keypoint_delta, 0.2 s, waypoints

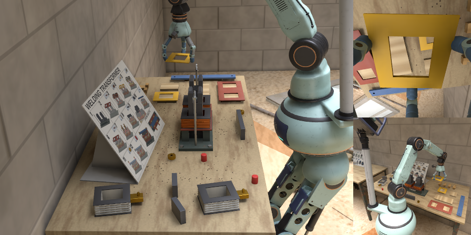R -8 594 1842, -1 100 1, -72 -2 69, 101, tips 0 -64 146, 53 31 146, -43 25 147. Base. Camera 802, -2 43 90, 100 4 0

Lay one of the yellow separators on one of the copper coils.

R503462470508499536492500460t500515500i487485500m505495499 B500500500
